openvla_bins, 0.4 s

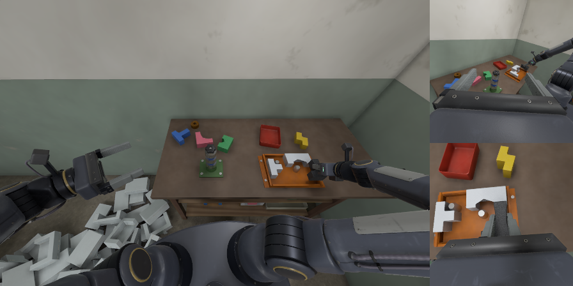R 474 108 694, 0 6 100, 100 0 0, 25. L -230 41 421, 80 -38 47, 60 55 -58, 110. Camera 700, 0 -63 -77

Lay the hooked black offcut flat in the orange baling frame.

128 129 129 128 128 128 57 128 128 128 128 128 128 255
